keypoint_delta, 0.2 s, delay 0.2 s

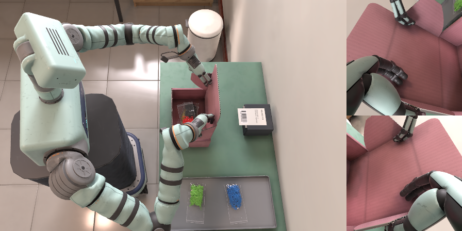R 122 949 338, 35 94 2, 57 -23 79, 47, tips 12 10 105, 17 69 105, 3 71 105. L 120 950 543, 34 94 0, -59 22 78, 54, tips 13 -6 104, 18 -73 105, 3 -72 106. Camera 1152, 1 93 38, 100 -1 0

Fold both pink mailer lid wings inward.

R499500526485503490508499498t501493500i500504500m500503500 L499500475489502504506500506t502500500i500500500m500498500
